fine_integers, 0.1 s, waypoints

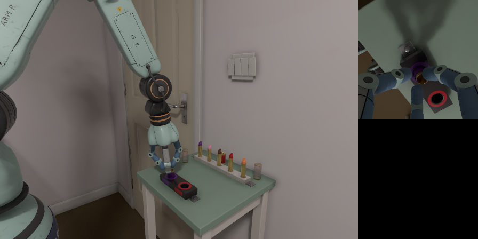R 377 8 53, 15 3 -99, 60 -80 6, 20, tips 0 -19 145, 16 6 144, -16 7 144. Camera 121 -504 344, 49 84 -24, 86 -51 -1
37704,762,5323,29532,9941,2325,1987,0,-1882,14539,1600,621,14424,-1630,722,14448

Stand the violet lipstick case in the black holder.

37587,745,6722,29523,9956,2309,4544,0,-2965,14645,2700,1621,14625,-2772,1439,14720
